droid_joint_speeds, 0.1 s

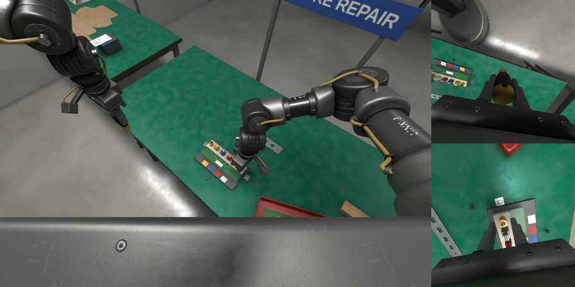R joints 74 14 -110 104 -70 -21 131, 404 -107 852, 0 0 -100, -74 67 0, 32. L joints 112 42 -120 117 -70 9 126, 471 301 1075, -1 0 -100, 60 80 0, 32. Torso joints 849. Base. Head 0 60. Camera 117 0 1528, 50 0 -87, 0 -100 0

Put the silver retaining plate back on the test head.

[0.18, 0.24, 0.09, -0.12, 0.00, 0.25, -0.35, 0.64, 0.00, -0.01, 0.00, 0.00, 0.00, 0.00, 0.00, 1.00, -0.001, 0.000, 0.000, 0.00, 0.00, 0.00]
